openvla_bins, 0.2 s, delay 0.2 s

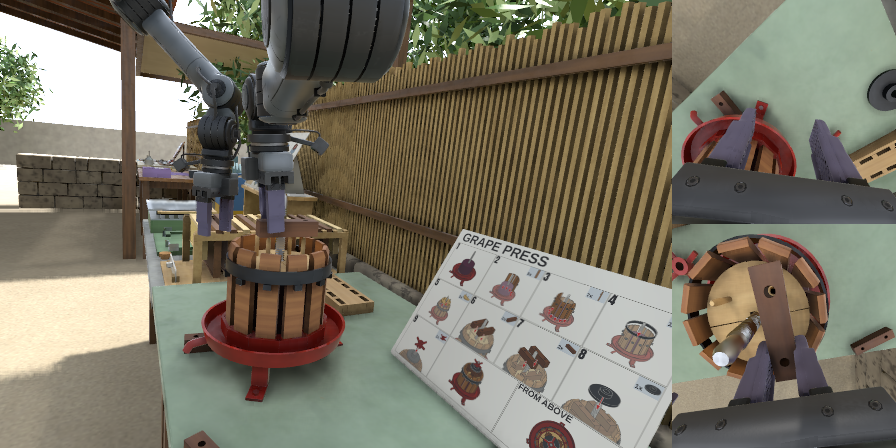R -110 -1 667, 0 98 22, 45 20 -87, 25. L -270 9 856, -9 98 18, 37 -13 92, 60. Base. Camera 396, 9 -98 -18

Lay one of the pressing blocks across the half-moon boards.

128 132 129 128 128 128 37 128 128 128 128 128 128 162 128 128 128
